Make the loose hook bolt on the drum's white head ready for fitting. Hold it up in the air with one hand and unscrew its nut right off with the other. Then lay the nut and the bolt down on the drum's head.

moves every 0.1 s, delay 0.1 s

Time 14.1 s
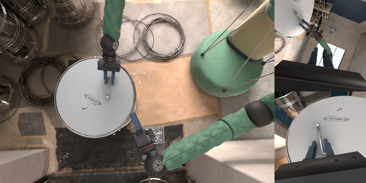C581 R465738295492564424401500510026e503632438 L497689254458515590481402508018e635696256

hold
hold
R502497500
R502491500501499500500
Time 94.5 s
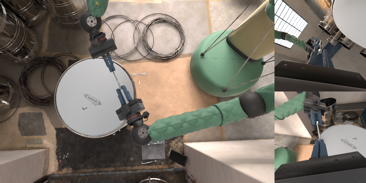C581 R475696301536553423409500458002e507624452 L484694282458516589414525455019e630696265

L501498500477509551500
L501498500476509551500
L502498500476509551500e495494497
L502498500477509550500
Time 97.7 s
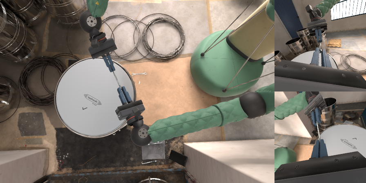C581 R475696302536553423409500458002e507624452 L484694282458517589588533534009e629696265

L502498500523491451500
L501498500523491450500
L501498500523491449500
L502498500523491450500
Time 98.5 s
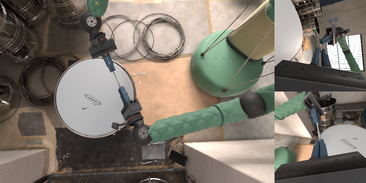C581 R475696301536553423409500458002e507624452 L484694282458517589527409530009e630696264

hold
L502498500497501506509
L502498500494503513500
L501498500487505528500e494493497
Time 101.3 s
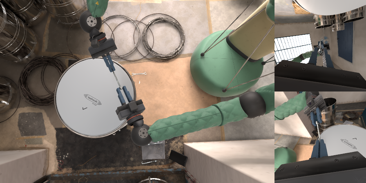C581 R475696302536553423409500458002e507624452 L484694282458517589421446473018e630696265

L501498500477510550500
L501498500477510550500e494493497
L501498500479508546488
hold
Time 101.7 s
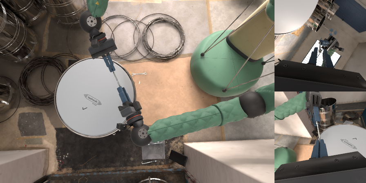C581 R475696301536553423409500458002e507624452 L484694282459516590479403508018e629696265

L502497500500500499500
L502498500512495474500
L501498500520492458500
L501499500523491451500
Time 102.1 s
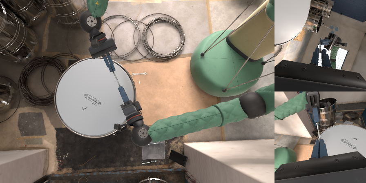C581 R475696301536553423409500458002e507624452 L484694282458516589467406502011e630696265

L501498500523491450500
L502498500523491451500
L502498500524491450500e495494497
L501498500523491450500
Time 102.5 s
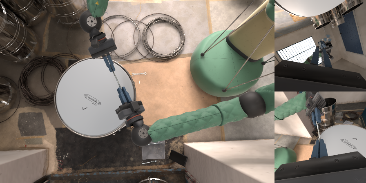C581 R475696301536553423409500458002e507624452 L484694282458516589415458468011e630696265

L501498500523491450500
L502498500523491451500
L502498500524491450500
L501498500523491450500
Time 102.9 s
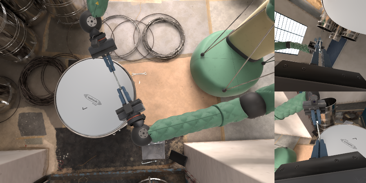C581 R475696301536553423409500458002e507624452 L484694282458516589419537455011e630696265

L501498500524491450500
L502498500524491450500
L502498500523491451500e495494497
L501498500524491450500
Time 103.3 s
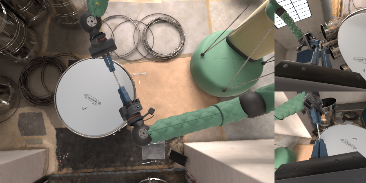C581 R475696301536553423409500458002e507624452 L484694282458517589476593472011e630696265

L501498500524491450500
L502498501524491450500
L502497500523491450500
L501498500523491450500
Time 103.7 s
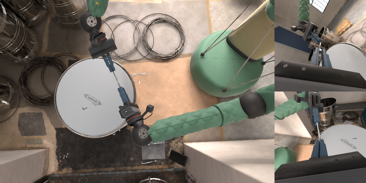C581 R475696302536553423409500458002e507624452 L484694282458516589541591502011e630696265

L501498500524491450500e494494498
L501498500524491451500
L502498500523491450500
L502498500523491450500
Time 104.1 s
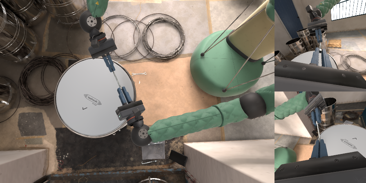C581 R475696301536553423409500458002e507624452 L484694282458516590590524537011e630696264

L502498500523490450500
L501498500524491449500
L501498500524491450500
L501498500523491451500e495494497
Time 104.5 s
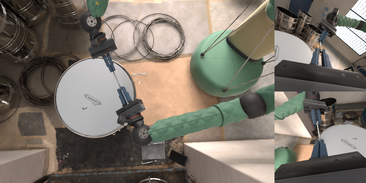C581 R475696301536553423409500458002e507624452 L484694282458516589571445543011e630696265

L502498500521491453500
L502498500514495470500
hold
hold
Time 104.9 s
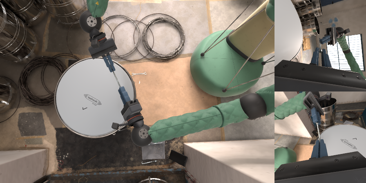C581 R475696301536553423409500458002e507624452 L484694282458516589527408529011e630696264

hold
L501498500497501505510
L501498500494502513508
L502498500487505528500
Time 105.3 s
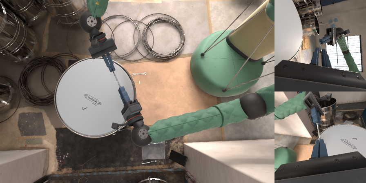C581 R475696301536553423409500458002e507624452 L484694282458517589529409530012e630696264

L502498501480508542500
L501497501478509548500
L501498500477509550500
L501498500477509551500
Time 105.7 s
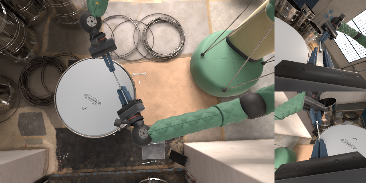C581 R475696301536553423409500458002e507624452 L484693282458516589578456545019e630696264

L502498500476510551500
L501498500476510551500e494493498
L501498500477509550500
L501498500477509550500
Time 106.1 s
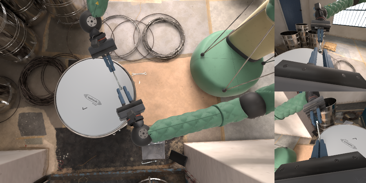C581 R475696301536553423409500458002e507624452 L484694282458517589586538533019e630696264

L502498500477509550500
L501498500477509550500
L501498500476509551500
L501498501476509551500
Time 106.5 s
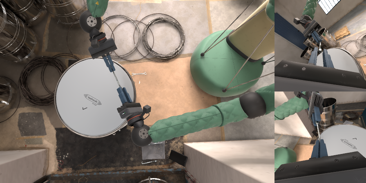C581 R475696301536553423409500458002e507624452 L484694282458516589538592501019e630696265

L502498500476510551500e495493497
L502498500477509549500
L501498499477509550500
L501498501477509550500
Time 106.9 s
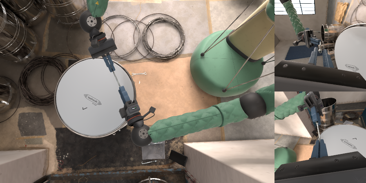C581 R475696301536553423409500458002e507624452 L484694282458516589464587467019e630696264

L501498501476509550500
L502498500476509550500
L502498500476509551500
L501498500477509550500
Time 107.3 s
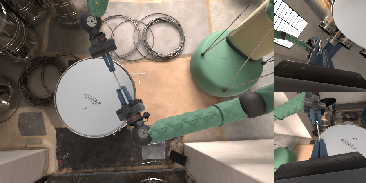C581 R475696302536553423409500458002e507624452 L484693282458516589414525455019e630696265

L501498500476509551500
L501498500476509551500e494493497
L501499500477509550500
L501498500477509550500
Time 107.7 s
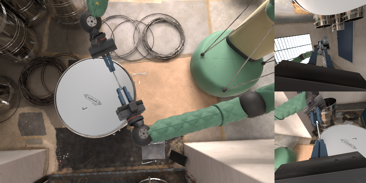C581 R475696302536553423409500458002e507624451 L484694282458516589421445473019e630696265

L502498501476509550500
L502498501476509550500
L501498500478509546488
hold
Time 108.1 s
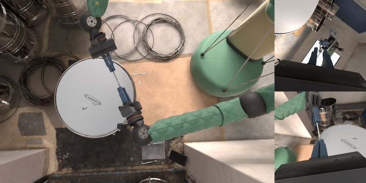C581 R475696301536553423409500458002e507624451 L484694282458517589478403508019e629696265

L501498500501500499500
L502498500513495474500
L502498500520492458500e496496498
L502498500522491451500
